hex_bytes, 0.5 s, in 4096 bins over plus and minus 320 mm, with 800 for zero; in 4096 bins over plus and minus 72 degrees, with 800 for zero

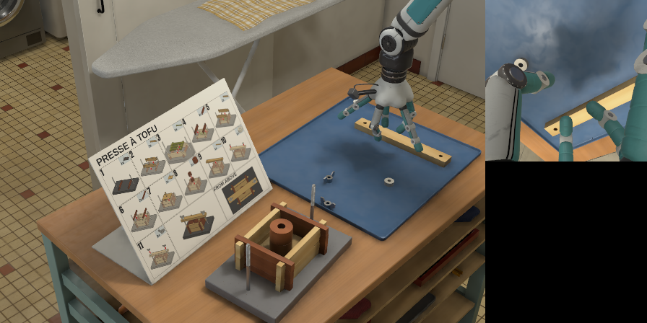R 354 978 1486, 0 100 -1, 66 1 75, 55, tips 0 -35 146, 113 -37 129, 21 29 146, -21 29 146, -112 -36 130. Base. Camera 1086, 0 59 81, 100 1 0

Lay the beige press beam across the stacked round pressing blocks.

838A8D92180080B815A79800800800800800800800800800800800800800800800800800800
